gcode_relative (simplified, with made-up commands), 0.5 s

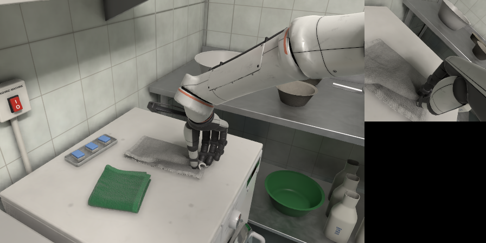R 648 175 26, -5 3 -100, 88 -48 -6, 0, tips 21 50 178, 30 71 178, 6 72 178, -18 70 173, -39 73 155. Camera -22 363 546, 85 -18 -49, -19 -98 2

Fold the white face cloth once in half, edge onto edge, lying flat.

G91 G1 X1.2 Y0.2 Z5.5 A0.7 B1.4 C0.1 S0.0
M100 (thumb) 1.1 10.0 -6.0
M100 (index) -0.4 -4.4 -2.6
M100 (middle) -0.1 -2.2 -2.8
